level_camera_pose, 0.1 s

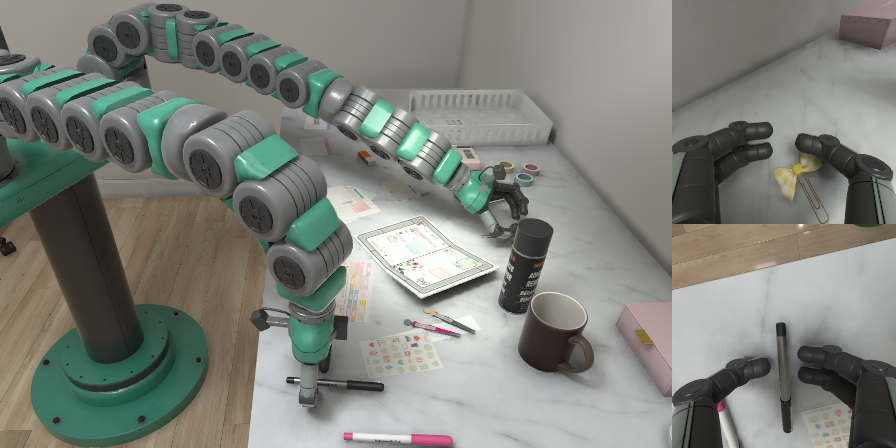R -27 610 466, 0 100 0, 10 0 99, 26, tips 0 -22 130, 12 21 131, -12 21 130. L 374 578 827, 83 52 -21, -41 30 -86, 21, tips 0 20 130, 12 -19 130, -12 -18 130. Camera 1364, 0 58 82, 100 -1 0
R493652367500600500510500599026t500500500i500500500m500500500 L594645457583552479459530414021t500500500i500500500m500500500

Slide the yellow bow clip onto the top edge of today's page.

R492646367t500499500
